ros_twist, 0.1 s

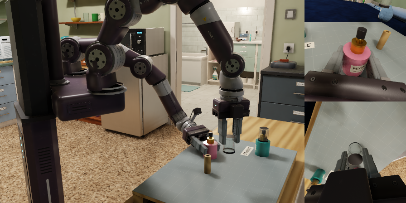R 324 -490 850, 0 -1 -100, -95 31 0, 34. L 407 -318 734, -3 -97 -24, -100 4 -1, 50. Base. Camera -282 -1084 1189, 48 84 -26, 86 -50 -2

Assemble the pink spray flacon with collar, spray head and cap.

right_twist: {linear: {x: 0.097, y: 0.213, z: -0.002}, angular: {x: 0.00, y: 0.00, z: 0.00}}
right_gripper: {position: 0.000}
left_twist: {linear: {x: 0.000, y: 0.000, z: 0.000}, angular: {x: 0.00, y: 0.00, z: 0.00}}
left_gripper: {position: 0.042}
cmd_vel: {linear: {x: 0.000, y: 0.000}, angular: {z: 0.00}}
